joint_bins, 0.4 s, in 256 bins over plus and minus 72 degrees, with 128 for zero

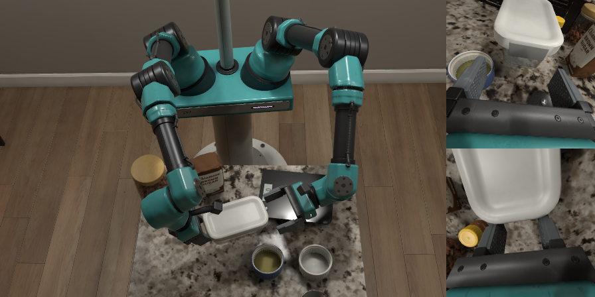R joints -13 58 42 5 85 -92, 785 -92 1044, -11 40 -91, 96 27 0, 49. L joints 3 46 76 68 62 61, 733 113 1021, 26 -94 -21, -96 -27 0, 94. Camera 1433 33 2318, -58 -3 -81, 4 100 -7

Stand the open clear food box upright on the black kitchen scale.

128 128 128 128 128 128 106 127 128 128 128 128 128 247
